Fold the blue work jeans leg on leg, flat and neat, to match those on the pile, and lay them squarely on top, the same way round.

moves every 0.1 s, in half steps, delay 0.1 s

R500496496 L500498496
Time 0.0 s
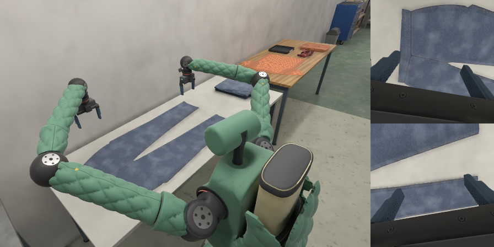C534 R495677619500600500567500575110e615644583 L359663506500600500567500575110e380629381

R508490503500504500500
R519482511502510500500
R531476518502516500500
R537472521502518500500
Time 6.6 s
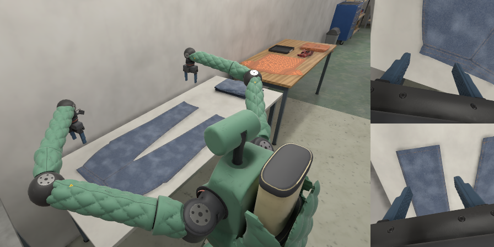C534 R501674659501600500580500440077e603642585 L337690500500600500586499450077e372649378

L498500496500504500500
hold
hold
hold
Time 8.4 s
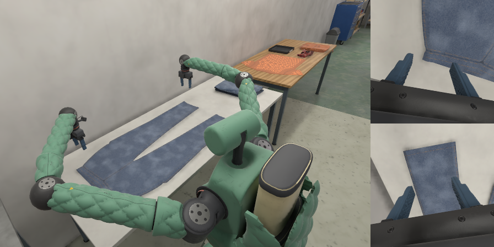C534 R490690669501600499578499438068e590645588 L335703501500600500582500443068e370655379

R470566530502504502500 L496550502500506500500
R472568530502504500495 L496552504500506500495
R472570526 L496552502500506500500
R476570522502502500500e433538507 L498552500500506500500
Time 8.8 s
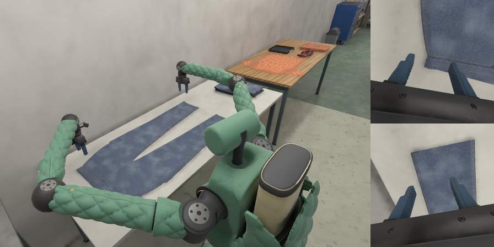C534 R484705676500600500577500436063e580652590 L334714502501600499579499439063e370659379

R481568517502504500500 L498546498502506502500
R485566513500504500496 L498544498502506500496
R489564509 L498542498500506500500e498524522
R494558506502502500500 L498538500500504500500
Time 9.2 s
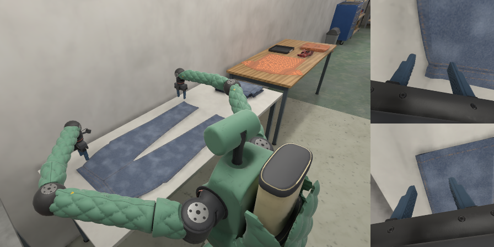C534 R480721680501600499576499435059e572658591 L333725502500600500577500436059e368665379

R498550502502502500500 L502532498500504500500
R500540498 L502524496
R500520498 L500512496502502500500
hold
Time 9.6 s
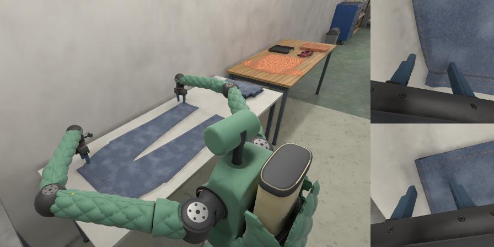C534 R479731681501600500575499434059e571664592 L333732503500600500575499434059e368667380

hold
R500494496500502500500
L500498498
hold
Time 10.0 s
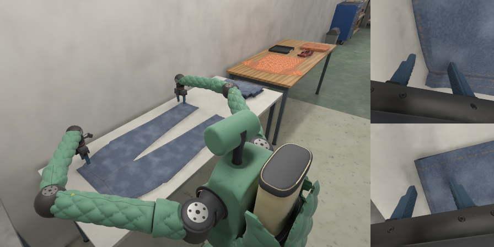C534 R479732681500600500574500433059e570664592 L333732503500600500575500433059e368668380

hold
hold
hold
R502494498
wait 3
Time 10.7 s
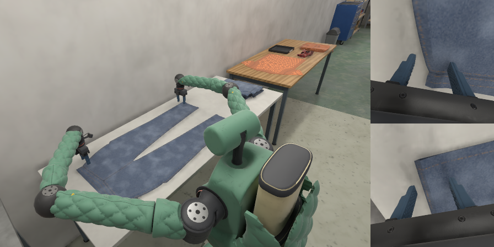C534 R479732681500600500574499433059e570664592 L333732503500600500575500433059e368668380

R502500496 L500502498
R502508496 L500508498
R500514498 L498516500
R500518498 L498520500
R500516498 L498522500
